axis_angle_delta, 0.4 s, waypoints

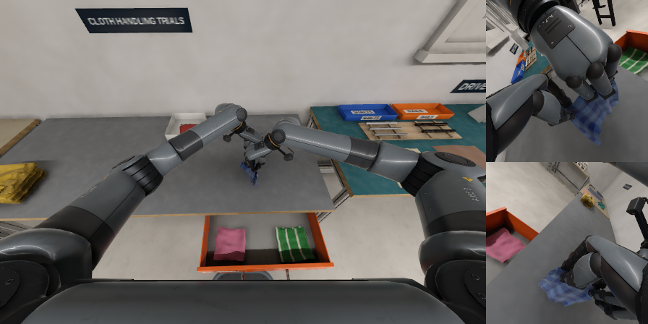R 524 -46 966, -1 0 -100, 0 100 0, 0, tips 16 36 124, 24 49 125, 6 51 125, -13 48 121. L 614 -44 963, 0 1 -100, 0 100 1, 0, tips 17 -36 125, 24 -52 125, 6 -52 126, -13 -48 121. Base. Head 0 52. Camera 126 0 1517, 62 0 -79, 0 -100 0

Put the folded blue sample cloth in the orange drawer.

right position: -16.0 2.1 0.0; rotation: 1.00 -0.03 -0.01 7.7; thumb: 0.2 1.8 -0.7; index: -0.1 -1.1 -0.4; middle: 0.0 -0.6 -0.3; ring: 0.0 0.0 0.0
left position: -15.8 2.1 -0.1; rotation: 1.00 -0.07 -0.01 7.9; thumb: 0.2 -2.0 -0.7; index: -0.1 1.2 -0.5; middle: 0.0 0.8 -0.4; ring: -0.1 -0.1 0.0
base: 0.0 0.0 0.0
head: 0.1 0.0
